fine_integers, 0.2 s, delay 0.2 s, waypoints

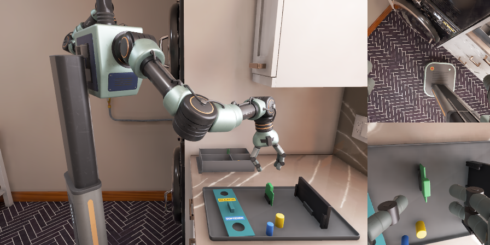R 439 -513 146, 16 -11 -98, 79 -58 19, 49, tips 0 -34 146, 12 32 147, -12 32 147. L 237 305 574, 32 -8 -94, 2 -100 9, 126, tips 0 75 145, 12 -74 147, -12 -74 147. Base. Camera -275 -946 536, 57 77 -27, 80 -60 -1
43938,-51310,14577,26449,13430,1359,4882,0,-3388,14585,1152,3204,14685,-1152,3204,14685,23694,30527,57439,30122,523,4958,12610,0,7514,14544,1151,-7408,14653,-1152,-7408,14653,0,0,0

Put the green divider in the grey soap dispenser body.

43892,-52628,10661,26433,13416,1354,3709,0,-2788,14585,1151,2704,14685,-1152,2704,14685,23687,30512,57444,30124,522,4962,12610,0,7516,14543,1151,-7410,14652,-1151,-7410,14652,-21,-4,0
